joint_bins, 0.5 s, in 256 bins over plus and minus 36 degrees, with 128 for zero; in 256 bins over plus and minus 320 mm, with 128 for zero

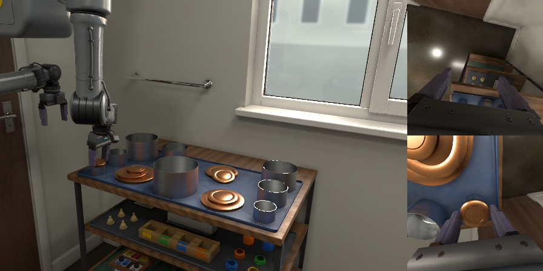R joints -8 2 -33 87 -21 -72 -37, 290 11 64, 0 19 -98, -100 1 0, 60. L joints -20 -4 8 119 -5 -98 -93, 311 275 189, 0 0 -100, 100 0 0, 94. Torso joints 703. Base. Camera -662 -940 576, 86 42 -29, 45 -89 3

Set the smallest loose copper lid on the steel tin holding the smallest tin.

130 127 128 122 127 130 129 147 128 128 128 128 128 128 128 255 128 128 128 128
